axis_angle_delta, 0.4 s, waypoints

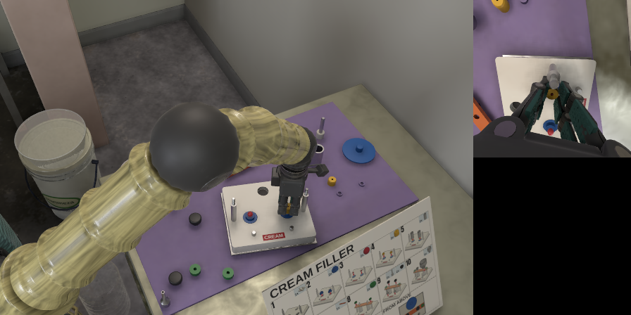R 682 -444 77, 0 0 -100, -86 -51 0, 19. Base. Camera 27 -761 1132, 51 38 -77, 59 -81 0

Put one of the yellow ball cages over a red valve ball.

position: 0.0 0.0 0.0; rotation: 0.87 0.33 -0.37 0.4; gripper: 3.1
base: 0.0 0.0 0.0
